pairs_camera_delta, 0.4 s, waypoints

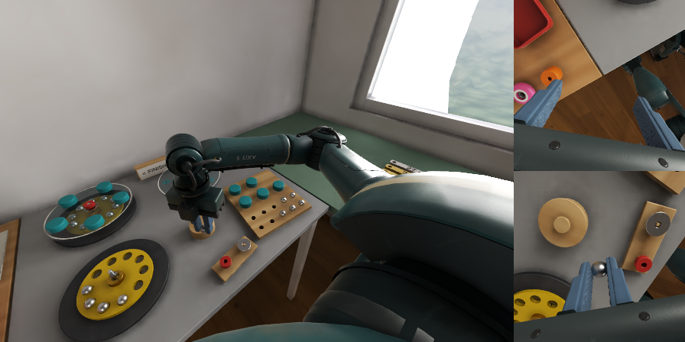R -130 136 470, 0 79 61, 97 14 -18, 18. L -358 264 157, 1 79 61, 100 3 -5, 88. Base. Head -41 38. Camera 489, 0 -79 -61

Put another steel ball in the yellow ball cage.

R: position x=-127 y=+65 z=-69 rotation rx=-0.1 ry=-0.2 rz=+0.2 grip=-4 | L: position x=+0 y=+0 z=+0 rotation rx=+0.1 ry=+0.0 rz=+0.0 | base forward=+0 left=+0 turn_left=+0.0
